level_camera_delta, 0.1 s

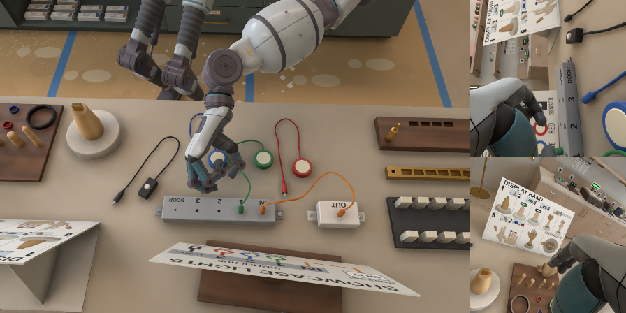R -458 498 628, 0 100 0, -42 0 -91, 119, tips 21 -14 152, 30 130 154, 6 130 155. L -20 749 338, 47 61 -64, 75 11 66, 19, tips 25 -30 134, 26 -86 135, 9 -54 93. Camera 820, 0 88 48, 100 0 0

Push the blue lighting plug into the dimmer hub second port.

R500500500 L493498508509478522499t500500500i500500500m500500500
